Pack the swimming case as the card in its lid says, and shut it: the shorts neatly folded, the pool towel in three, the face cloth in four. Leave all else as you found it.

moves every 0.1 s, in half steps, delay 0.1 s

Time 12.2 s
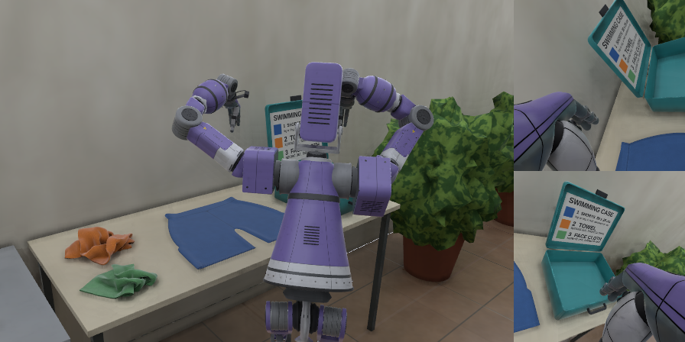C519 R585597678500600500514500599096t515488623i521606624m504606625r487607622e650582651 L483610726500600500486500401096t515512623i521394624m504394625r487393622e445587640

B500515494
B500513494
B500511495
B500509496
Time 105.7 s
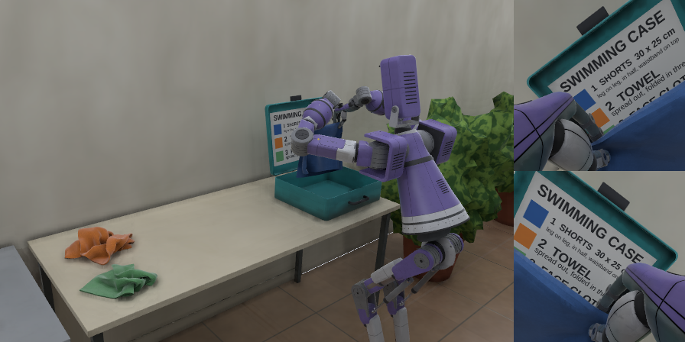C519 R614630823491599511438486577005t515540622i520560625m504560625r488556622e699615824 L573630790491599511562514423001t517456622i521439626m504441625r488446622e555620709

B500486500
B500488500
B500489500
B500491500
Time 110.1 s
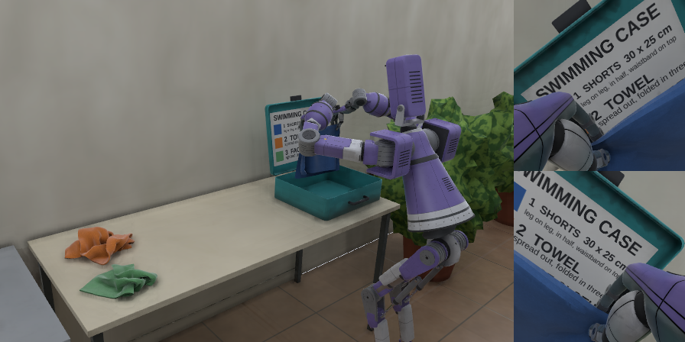C519 R613637838494599508437490577005t515540622i520560625m504560625r488556622e701619829 L572637805493599508563510423001t517456622i521440626m504441625r488446622e564624719

R483530520496500498500 L484530519496500498500
R488534514496500495500 L486534513496500498500
R490536511496500495500 L490536511496500495500
R491534509495500497500e494508499 L493534510496500495500t502475487
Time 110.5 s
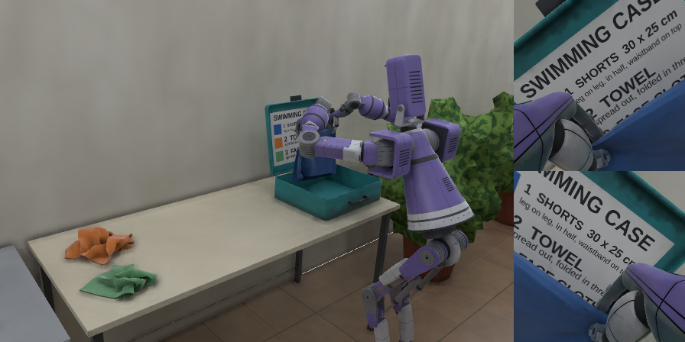C519 R609644843496600505437494577005t515540622i520560625m504560625r488556622e698622829 L569644809496600505563506423001t517456622i521440626m504441625r488446622e565627721

R489534512495500497500 L490534511
R487530516 L487530516496500498500
R485530520499500497500 L484530519
R485526521499500497500 L483528520498500499500
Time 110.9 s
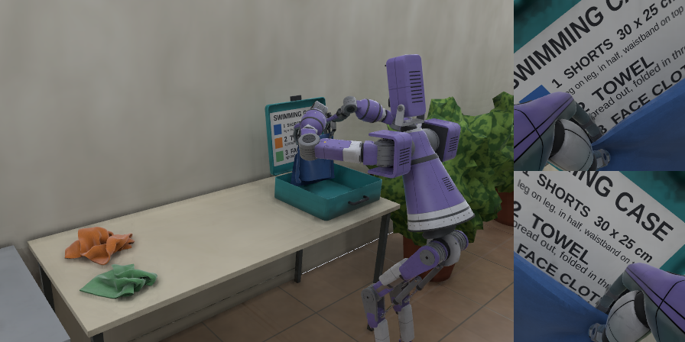C519 R606651845498600502437498577005t515540623i520560625m504560625r488556622e696624829 L566651811498600502563502423001t517456622i521440626m504441625r488446622e565630723

R484526519498500499500 L484526519498500499500
R487526516498500499500 L487524516499500497500e503502508
R492526512 L493526510
R495526506 L495526506
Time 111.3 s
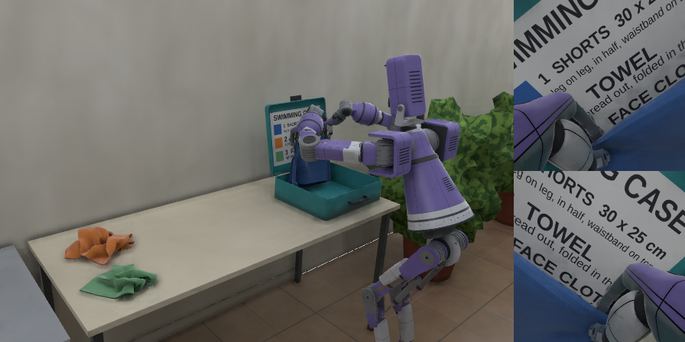C519 R603657849500600500437500577005t515540623i520560625m504560625r488556622e693627828 L563657815500600500563500422001t517456622i521440626m504441625r488446622e566631725

R499526502 L497526501
R504528497 L502526496
R506524492 L506524492
R510520489e513504502 L508520488
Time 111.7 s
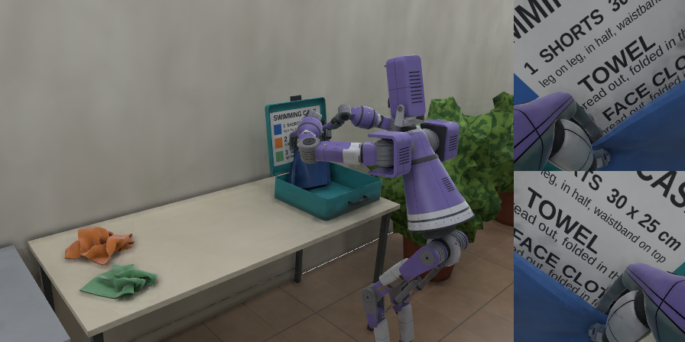C519 R603663850500600500437500577005t515540623i520560625m504560625r488556622e693630828 L563663816500600500563500422001t517456622i521440626m504441625r488446622e566634724

R511518488 L509520487
R512518486 L512520486
R513522484 L513520484
R515520483 L514520482
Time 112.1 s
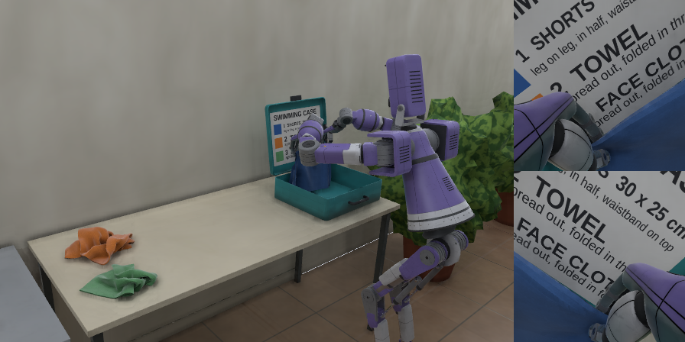C519 R605667847500600501437499577005t515540623i520560625m504560625r488556622e695632828 L565667813500600500563500422001t517456622i521440626m504441625r488446622e566637722

R515518483 L515518483
R516518481 L516518481
R517518480 L515518479
R517518480 L515520479
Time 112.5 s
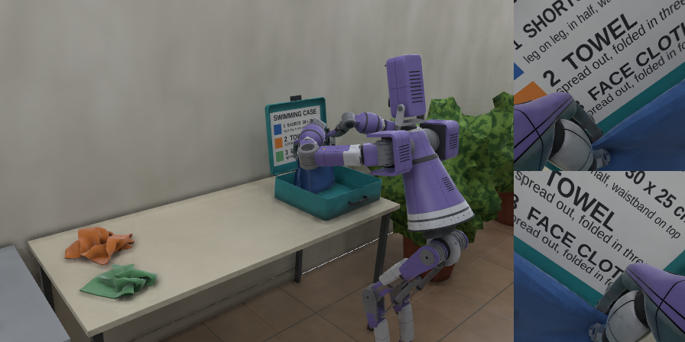C519 R608672844500600501437499577005t515540623i520560625m504560625r488556622e699634829 L568672810500600501563500423001t517456622i521440626m504441625r488446622e565639718

R517518480 L517520480
R516518481 L515518480
R511512488 L511510488
L505504496
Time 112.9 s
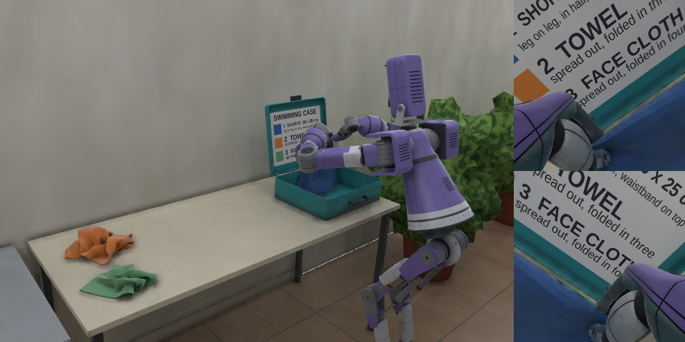C519 R612676839500600501437499577005t515540623i520560625m504560625r488556622e702637829 L571676805500600501563500423001t517456622i521440626m504441625r488446622e564642715

hold
hold
hold
hold
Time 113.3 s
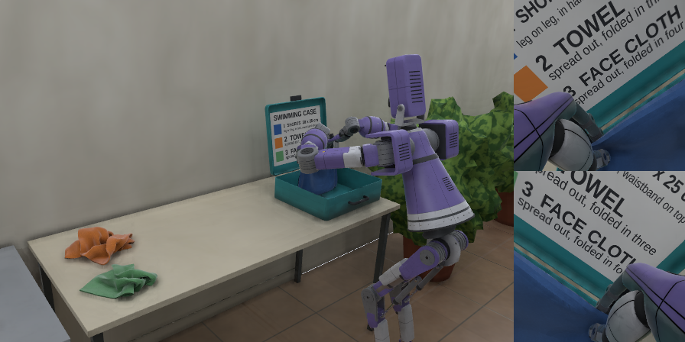C519 R612676839500600500437500577005t515540623i520560625m504560625r488556622e703637829 L572676805500600500563500422001t517456622i521440626m504441625r488446622e564642714

hold
R512512486 L512512486
R524526472 L524526472
R528532467e524510501 L526530466
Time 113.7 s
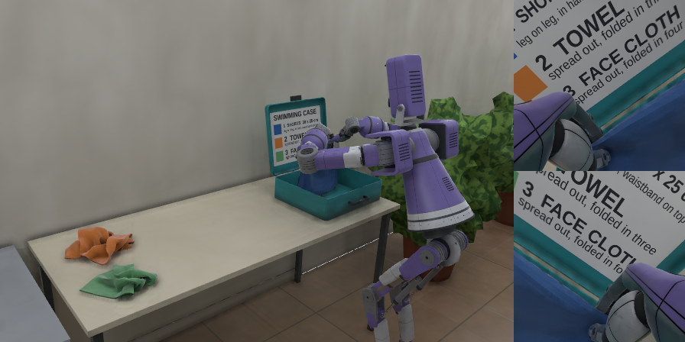C519 R613677838500600501437500577005t515540623i520560625m504560625r488556622e704638829 L573677804500600500563500422001t517456622i521440626m504441625r488446622e564643713

R526528466 L526530466
R528530467 L526532466e498510479
R527530469498500499500 L527530469e497508480
R526530471 L524528470
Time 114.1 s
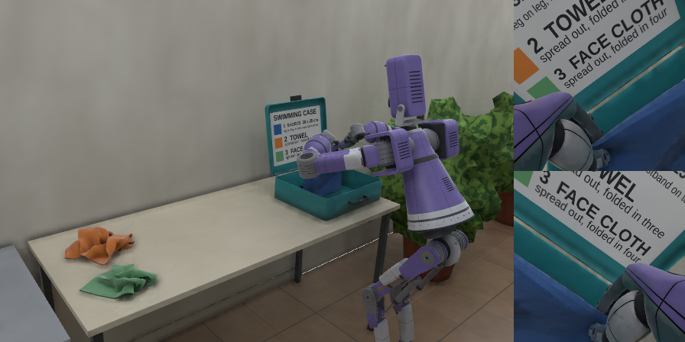C519 R619684830500600501437499577005t515540623i520560625m504560625r488556622e708640829 L579684796500600501563500423001t517456622i521440626m504441625r488446622e563646708

R524530470 L524530470
R524530470 L524530470
R524530470 L524530470
R524530470 L524530470
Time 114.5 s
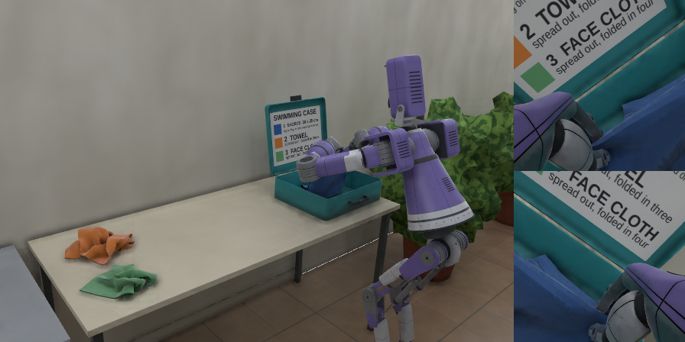C519 R624690824500600500437500577005t515540623i520560625m504560625r488556622e712644829 L584690790500600500563500423001t517456622i521440626m504441625r488446622e563649704

R524528472 L524528470498500499500
R523526473e513510496 L524528472
R523526473e513508496 L523526473
R523526473e511508497 L522524475
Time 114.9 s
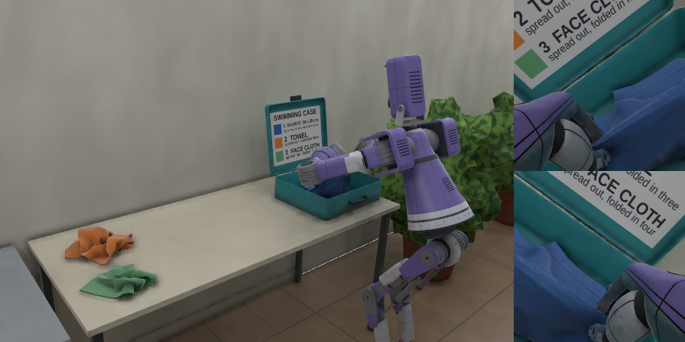C519 R629696818500600500437500577005t515540623i520560625m504560625r488556622e715648828 L589696784500600500563500423001t517456622i521440626m504441625r488446622e564653700

R522522475e511514497 L519524476
R519520476e509514496 L519522476
R518518478 L519520476
R518520478 L518518478
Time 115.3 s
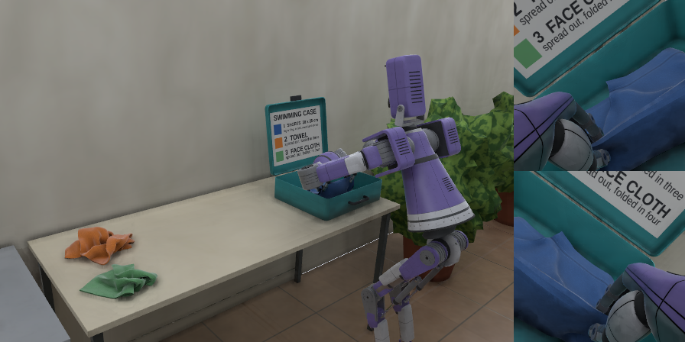C519 R633701812500600500437500577005t515540623i520560625m504560625r488556622e718650827 L594701778500600500563500423001t517456622i521440626m504441625r488446622e565655697

R521520477 L518520478
R519518481 L517518480
R517518480 L517518480
R515518480 L517516480
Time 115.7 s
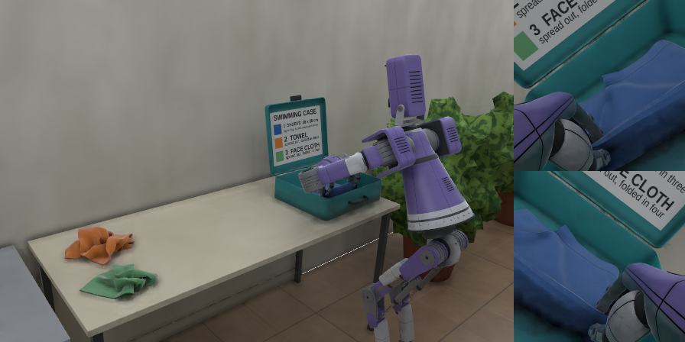C519 R637705808500600500437500577005t515540623i520560625m504560625r488556622e720653825 L597705774500600500563500423001t517456622i521440626m504441625r488446622e566658694

R514514482 L515516480e501504494
R514514482 L513514484e501504494
R513514484 L512512486e503506495
R507508490 L507508490e503504495
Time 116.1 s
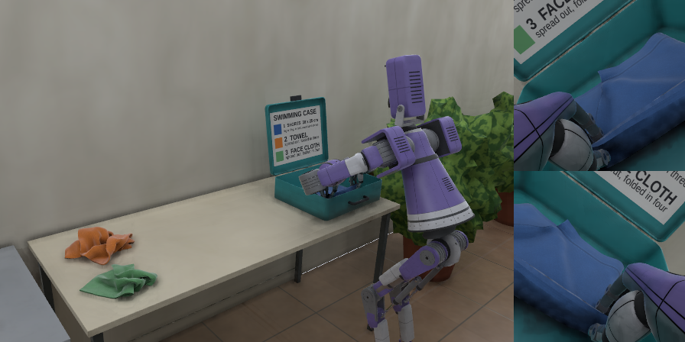C519 R641709804500600500437500577005t515540623i520560625m504560625r488556622e721656824 L601709770500600500563500423001t517456622i521440626m504441625r488446622e567659692

hold
hold
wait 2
Rt503523490i501484494m500492497 Lt502478489i499518493
Rt503521491i501485495 Lt500489495i500513496m501506498r500499499
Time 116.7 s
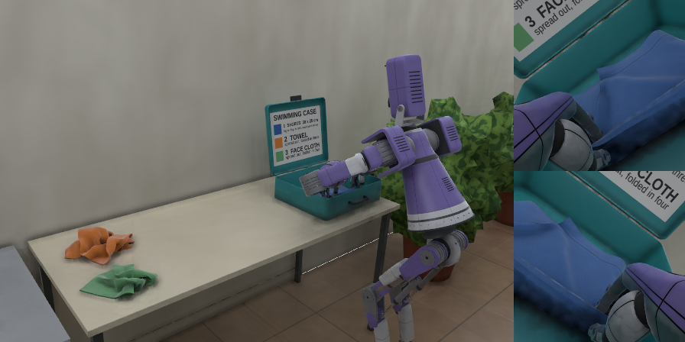C519 R641710802500600500437500577005t515540623i520560625m504560625r488556622e721656824 L602710768500600500563500423001t517456622i521440626m504441625r488446622e567660692

Rt502519492i500487495m500493497 Lt498505501i500503499m501500500r500495500
Rt500509497i499492498m500496499r500502500 Lt498510502i500500499m500498500r500494500
Rt499498501i499498500m500499500r500504500 Lt498510502r500495500
Rt499494501i500501500m500501500r500505500 Lt498507501i500499500
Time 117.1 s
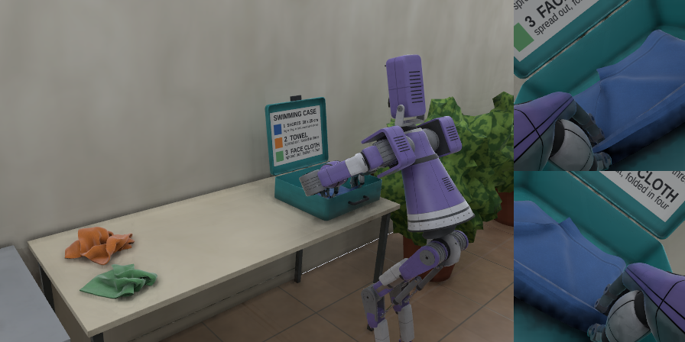C519 R641710802500600500437500577006t516539623i521560625m504560625r488556622e721656824 L602710768500600500563500423006t516462624i521441625m504441625r488442622e567660692

Rt499491501i500504500m500504500r500506500 Lt499506500i500497500m500497500r500496500
Rt499492500 Lt500503500
Lt500501500
Rt500499500 Li500499501
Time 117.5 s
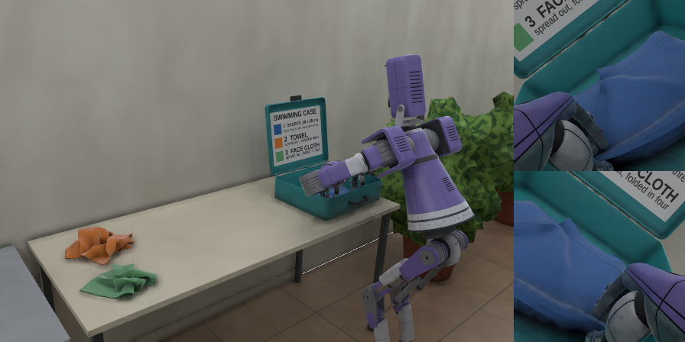C519 R641710802500600500437500577018t515530625i521563625m504563625r488563622e721656824 L602710768500600500563500423017t515470624i521438625m504438625r487437622e567660692

Rt501499500i500503500m500502500r500503500 Lt500502500i500496501m500497500r500497500
Rm500502500 Li500497500
Ri500502500
hold
